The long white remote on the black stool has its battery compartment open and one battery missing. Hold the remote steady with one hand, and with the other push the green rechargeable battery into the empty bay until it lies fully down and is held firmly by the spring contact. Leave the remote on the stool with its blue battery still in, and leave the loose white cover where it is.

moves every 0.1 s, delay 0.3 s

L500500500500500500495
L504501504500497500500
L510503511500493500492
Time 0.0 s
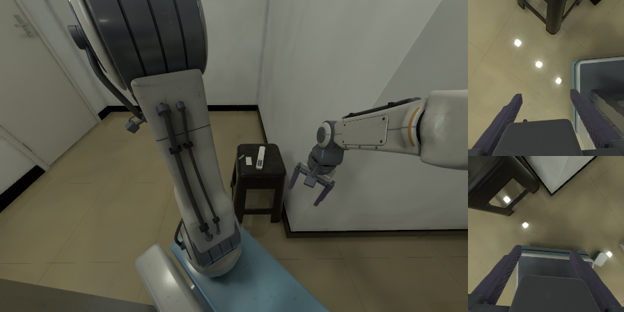C544 R561617325500600500571500430080e558514262 L449598354500600500571500430080e483503297

L520507521501486499500
L528511530502478499495
L534514536502471499500
L537516539503465499494
L538518540503462499500
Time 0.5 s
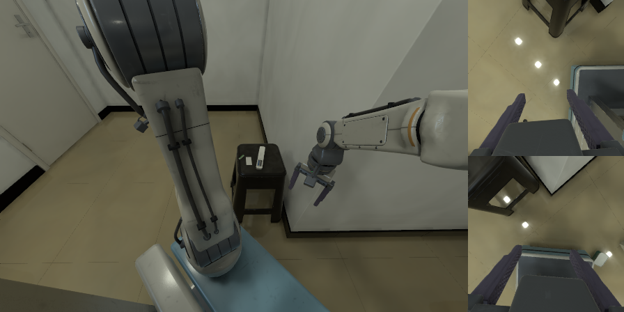C544 R561617325500600500571500430080e558514262 L454600359500600500579500438064e482503299

L537519539504460499495
L535519538504459499500
L533519537504458499494
L532520536504457500500
L531520534504457500495
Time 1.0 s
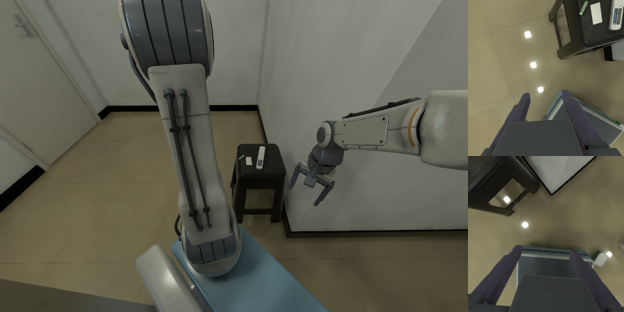C544 R561617325500600500571500430080e558514262 L470608376499600505599501490053e484506310

L530521533504457501500
L529521532503457501494
L528522531503457502500
L527522530503456502495
L527522529503456503500
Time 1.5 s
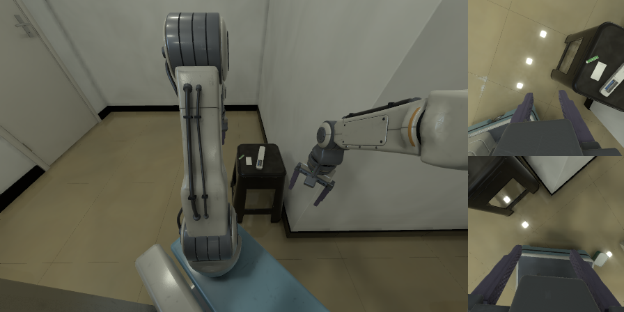C544 R561617325500600500571500430080e558514262 L485617392494599508585501553036e488512324

L526523528502456503494
L525524526502456503500
L524525525502456503496
L524525524501456503500
L524526523500456503500
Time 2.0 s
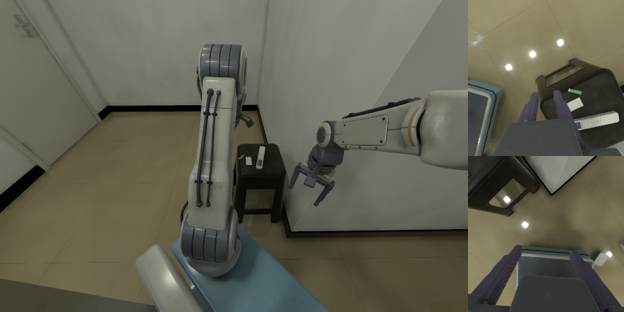C544 R561617325500600500571500430080e558514262 L498628406484599503525501597025e499527343

L523528522500456503500
L522531521500456503500
L520533518499458503500
L518534516499460503500
L513531512499469502500
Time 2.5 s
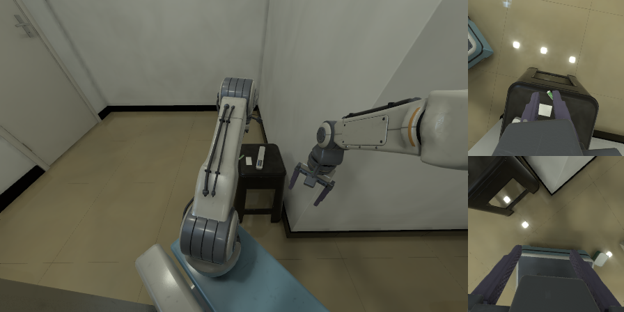C544 R561617325500600500571500430080e558514262 L508639416481598492464501593021e505544355

L508527507500481501500
L504518504500492500500
L502510502
hold
hold
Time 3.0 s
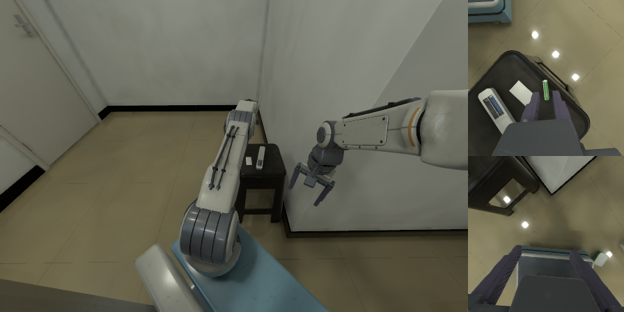C544 R561617325500600500571500430080e558514262 L514653421484597481425500566021e508571364

hold
L500500500
L500505500
L501511500
L501516500
L501518501
L500518501
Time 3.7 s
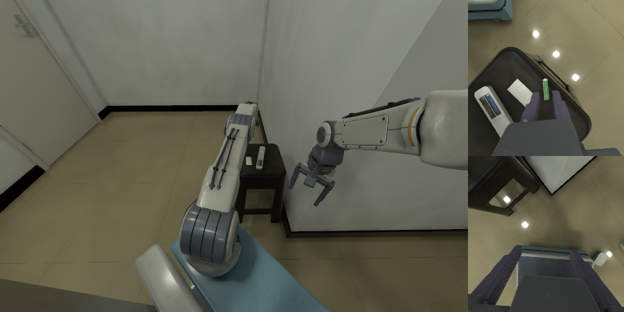C544 R561617325500600500571500430080e558514262 L515655422484597481424500565021e508575364

L500516500
L500511500
L500507500
L500504500
hold
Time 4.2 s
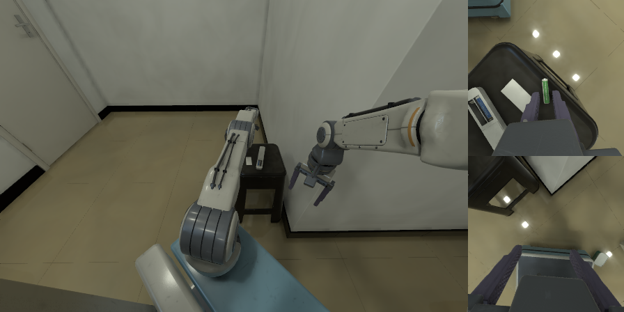C544 R561617325500600500571500430080e558514262 L515663422484597481424500565021e508582365

hold
hold
L500500501500499500479
hold
L500500500500500500500
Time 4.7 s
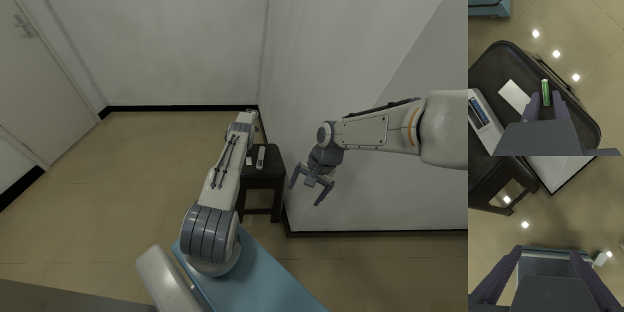C544 R561617325500600500571500430080e558514262 L515665422484597481424500565021e508583365

hold
hold
hold
R498502507501499499496 L501492499
R495506514502498498491 L502484499500502500500
